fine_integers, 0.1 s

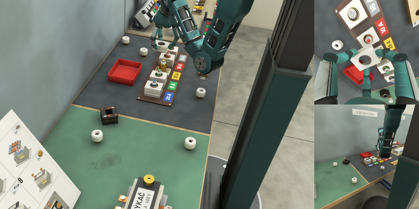R 328 -226 117, 1 -1 -100, -42 91 -1, 53, tips 0 -35 152, 29 17 152, -31 18 152. Base. Camera 178 975 749, 10 -78 -62, -98 -18 8
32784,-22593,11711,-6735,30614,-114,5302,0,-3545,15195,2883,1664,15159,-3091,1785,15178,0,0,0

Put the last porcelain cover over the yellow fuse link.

31058,-18655,11840,-7055,30565,75,3846,0,-2466,14893,1864,1048,14783,-1791,885,14773,3,0,5
